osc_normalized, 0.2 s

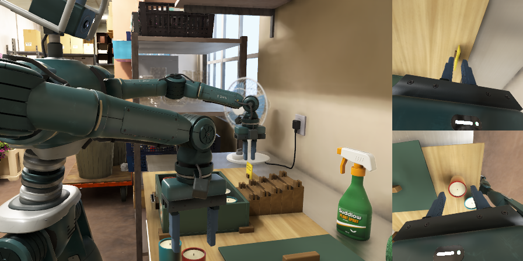R 411 -318 100, 0 0 -100, -93 -38 0, 60. L 604 373 94, 0 0 -100, 98 21 0, 19. Base. Camera 430 -898 407, -3 99 -16, 100 3 1

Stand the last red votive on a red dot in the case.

[0.000, 0.000, -0.065, 0.000, 0.000, 0.000, -0.09, 0.000, 0.000, 0.000, 0.000, 0.000, 0.000, 0.65, 0.000, 0.000, 0.000]
